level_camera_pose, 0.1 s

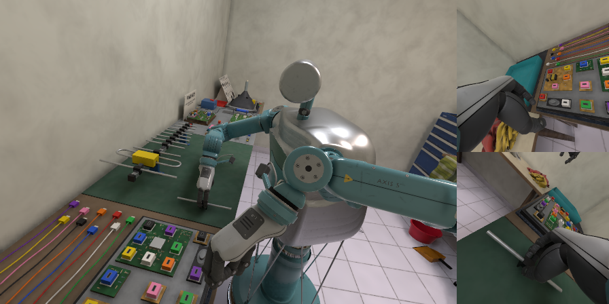R -14 567 714, 0 100 1, -19 1 -98, 16, tips 15 29 125, 24 60 125, 6 61 125. L 47 360 266, 0 100 0, 83 0 56, 21, tips 15 -22 124, 15 -72 125, 7 -43 74. Base. Camera 1376, 6 44 90, 99 -14 0
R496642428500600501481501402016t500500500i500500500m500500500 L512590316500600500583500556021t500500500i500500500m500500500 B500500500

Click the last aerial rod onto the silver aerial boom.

R496642429500600501481501402000t502519494i499491497m500494497 Lm500500499
